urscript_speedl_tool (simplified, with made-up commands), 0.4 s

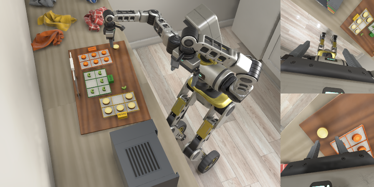R -190 1263 1454, 3 100 -1, -6 0 -100, 50. L 178 901 826, 0 100 0, -64 0 77, 110. Base. Camera 1330, 0 78 63, 100 0 0

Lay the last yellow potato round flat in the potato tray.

right: speedl(in_tool([0.034, -0.031, 0.036, 0.01, -0.07, -0.09]), a=5)
right: rq_move(139)
left: speedl(in_tool([0.000, 0.000, 0.000, 0.00, 0.00, 0.00]), a=5)
left: rq_move(0)
set_base([0.000, 0.000, 0.000])
